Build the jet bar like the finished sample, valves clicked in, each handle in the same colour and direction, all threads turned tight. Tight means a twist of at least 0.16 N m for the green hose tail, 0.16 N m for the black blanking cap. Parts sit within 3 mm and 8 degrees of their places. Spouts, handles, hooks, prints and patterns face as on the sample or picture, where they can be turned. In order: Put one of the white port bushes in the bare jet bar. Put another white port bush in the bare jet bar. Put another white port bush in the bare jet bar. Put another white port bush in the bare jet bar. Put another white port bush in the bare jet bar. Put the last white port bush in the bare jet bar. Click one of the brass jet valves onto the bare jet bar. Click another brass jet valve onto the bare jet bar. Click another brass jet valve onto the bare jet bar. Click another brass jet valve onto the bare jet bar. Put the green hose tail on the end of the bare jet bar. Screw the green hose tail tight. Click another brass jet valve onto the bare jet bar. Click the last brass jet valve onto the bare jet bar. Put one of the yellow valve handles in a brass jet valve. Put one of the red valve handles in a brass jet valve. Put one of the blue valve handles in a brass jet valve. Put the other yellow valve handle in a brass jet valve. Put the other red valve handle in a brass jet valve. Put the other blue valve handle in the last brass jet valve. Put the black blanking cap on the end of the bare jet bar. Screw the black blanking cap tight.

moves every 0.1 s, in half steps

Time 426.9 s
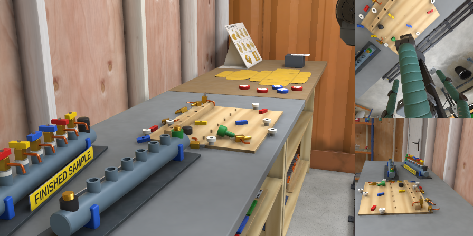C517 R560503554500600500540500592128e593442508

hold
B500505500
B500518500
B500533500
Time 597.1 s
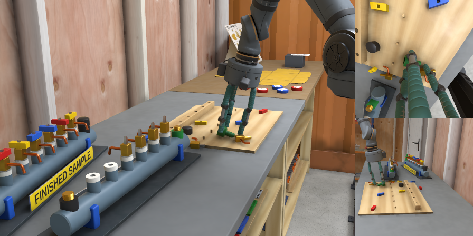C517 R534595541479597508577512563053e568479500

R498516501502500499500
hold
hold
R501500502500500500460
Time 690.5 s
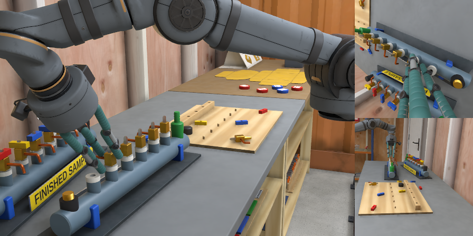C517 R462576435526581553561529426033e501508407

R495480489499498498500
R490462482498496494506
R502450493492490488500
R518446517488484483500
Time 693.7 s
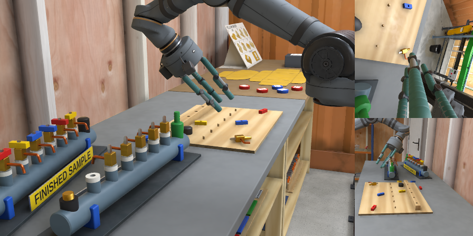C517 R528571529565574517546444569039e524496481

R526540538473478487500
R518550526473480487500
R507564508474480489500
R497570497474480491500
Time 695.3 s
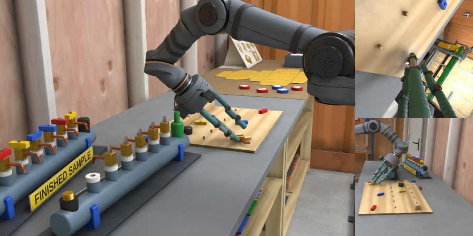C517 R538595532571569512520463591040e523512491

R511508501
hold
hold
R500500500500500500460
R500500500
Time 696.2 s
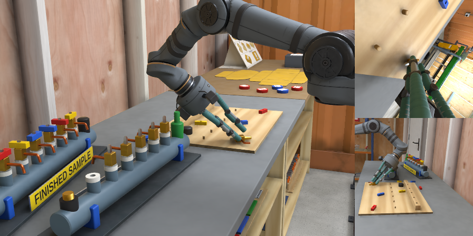C517 R539596532571569512520463591022e524511491

hold
hold
hold
hold
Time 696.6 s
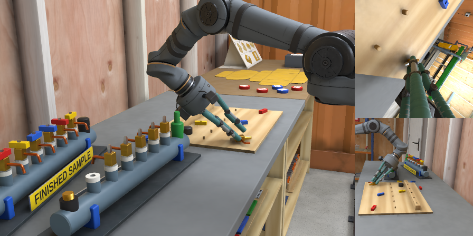C517 R539596532571569512520463591021e524511491

R497476499503500501500
R494452495507502502500
R483444480516510505500
R472448465523518507500
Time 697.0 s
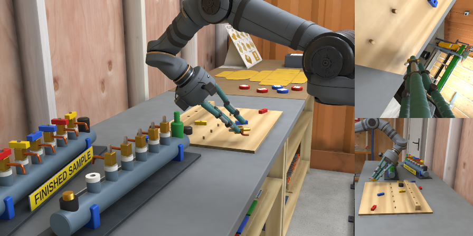C517 R537588530569571515524458588021e524504488

R464458457528520510500
R463468455528520510500
R470486465521516508500
R480502477514510506500
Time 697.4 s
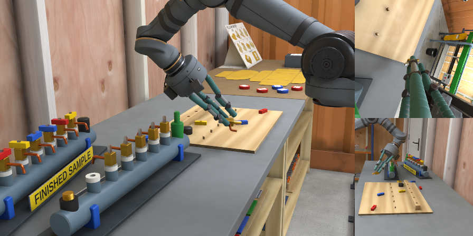C517 R530581521566572520539444574021e522496478

R490508488508506504500
R496504495
hold
hold
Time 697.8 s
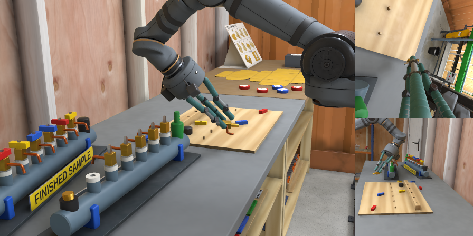C517 R528582519565573520542443571021e521496477

hold
B500509500
B500524500
B500539500
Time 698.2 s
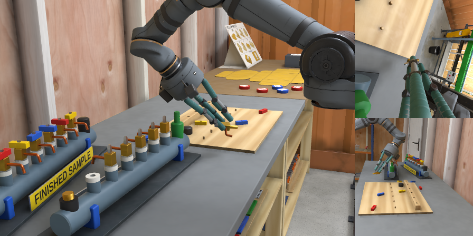C517 R526582514565573520542443571021e520496473

B499549500
B499551500
B500545500
B500534499
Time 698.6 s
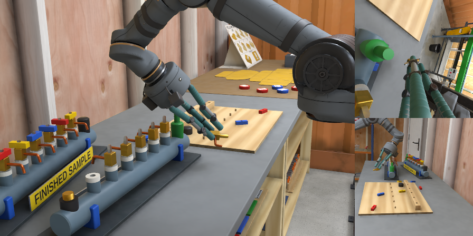C517 R517582494565573521542442571021e511496453

B500518499
hold
hold
hold
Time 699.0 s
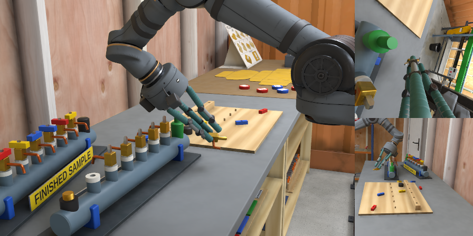C517 R517582493565573520542443571021e510496449

hold
hold
hold
hold
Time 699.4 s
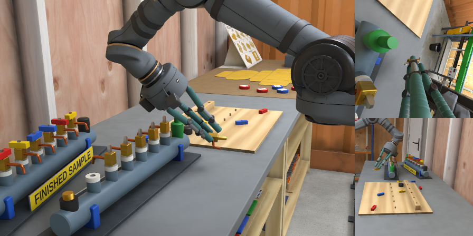C517 R517582492565573520542443571021e510496449

R493486492508506504500
R483468480515512508500
R477454472522514510500
R473448468526518511500
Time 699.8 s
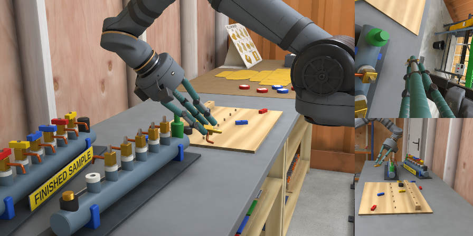C517 R513574488562574525552438559021e510491444

R471444467527520513500
R471446467527522513500
R470448465526522515500
R468452466526520515500
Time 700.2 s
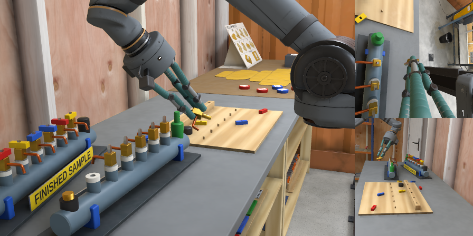C517 R506563480558576530567435536021e512484435

R468456464526520515500
R467462460526522515500
R464468459526522515500
R462470457526520515500
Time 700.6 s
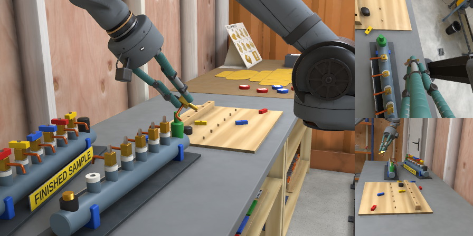C517 R499554471554576536579439511021e512481425

R460476454524520518500
R460480454524520518500
R458484452524520518500
R457488450522522518500
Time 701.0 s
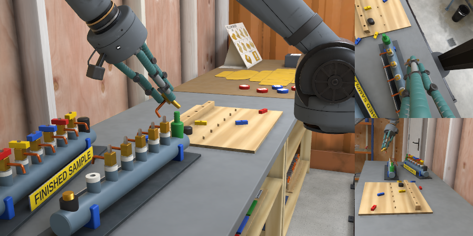C517 R490550461549576542586451488021e509480416

R455492449523520520500
R455494449523520520500
R456496447523520520500
R455500449521520521500
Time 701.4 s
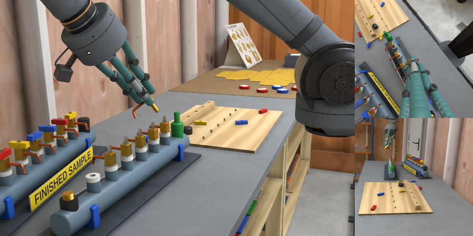C517 R480549449544576548589469467021e505482407

R455504451521520521500
R458508452522520523500
R457512450522520523500
R458514452520520523500
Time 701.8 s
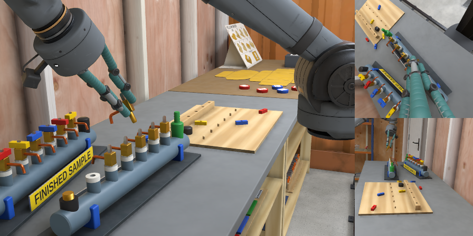C517 R470551438539575554586491449021e500487398

R461522456520520523500
R462528459520520525500
R465536461520518525500
R467544462518518526500
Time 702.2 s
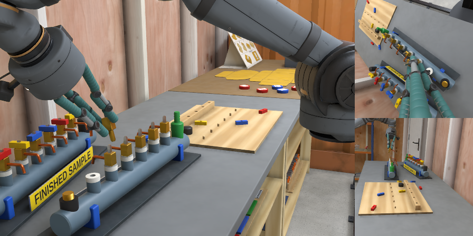C517 R463558429534573559576515437021e495493390

R467550462518518526500
R470550465516518524500
R477540474512514519500
R485524484509510514500
